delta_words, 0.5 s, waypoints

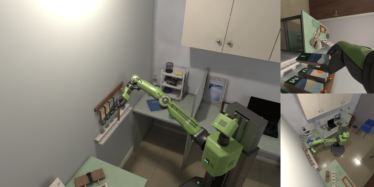R -159 1008 1332, -74 67 -6, 8 -1 -100, 42, tips 24 30 123, 21 85 125, 4 88 125, -10 38 59. Base. Camera 2050, 0 57 82, 100 -1 0

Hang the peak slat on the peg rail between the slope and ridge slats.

R right 1 up 1 away 2 tipaway 0 close 15t500509497i500490499m500500500r500500500 B500500421
